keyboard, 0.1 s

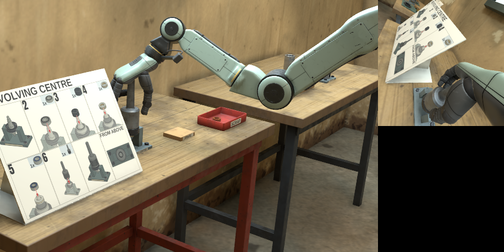R -133 549 1755, 0 100 2, -96 1 -30, 63, tips 19 15 149, 31 97 150, 8 97 150, -13 49 79. Camera 1500, 2 32 95, 100 -7 0

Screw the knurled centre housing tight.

> f1 q8 x1 index 1 -1 0
